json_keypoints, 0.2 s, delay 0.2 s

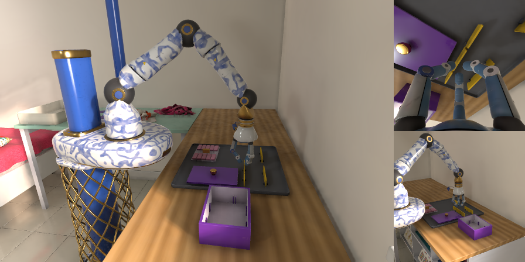R 501 184 74, -1 1 -100, 97 26 0, 18, tips 0 -17 147, 14 8 146, -15 8 146. Base. Camera 727 -693 509, -42 85 -32, 90 44 -4
{"arm": {"points": [501.5, 182.8, 194.5, 482.5, 178.9, 74.5, 519.2, 188.7, 74.4], "thumb": [0.0, -17.4, 146.6], "index": [14.4, 8.3, 146.2], "middle": [-14.8, 8.3, 146.2]}, "base": [0.0, 0.0, 0.000]}

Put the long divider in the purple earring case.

{"arm": {"points": [503.8, 183.3, 165.9, 484.6, 179.3, 45.9, 521.6, 189.3, 45.8], "thumb": [0.0, -16.7, 146.2], "index": [14.7, 8.6, 146.3], "middle": [-15.1, 8.5, 146.3]}}
